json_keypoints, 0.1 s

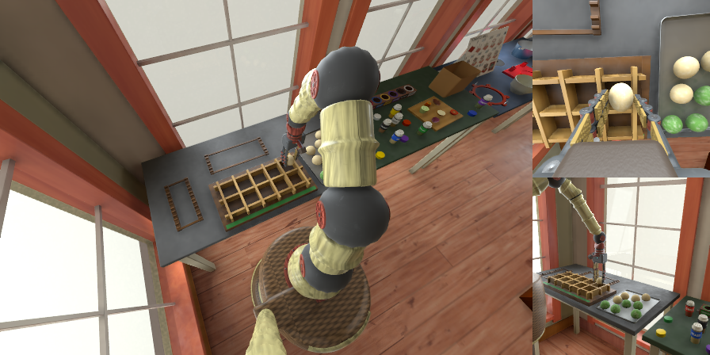R 524 -176 910, 0 -1 -100, 4 -100 1, 51. Base. Camera 38 164 1726, 46 -20 -87, -39 -92 0
{"arm": {"points": [523.4, -175.6, 1030.0, 522.3, -141.1, 909.7, 525.4, -211.6, 910.2]}, "base": [0.0, 0.0, 0.000]}

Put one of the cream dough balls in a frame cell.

{"arm": {"points": [515.9, -167.9, 1029.3, 513.9, -132.7, 909.4, 517.0, -202.7, 909.2]}}
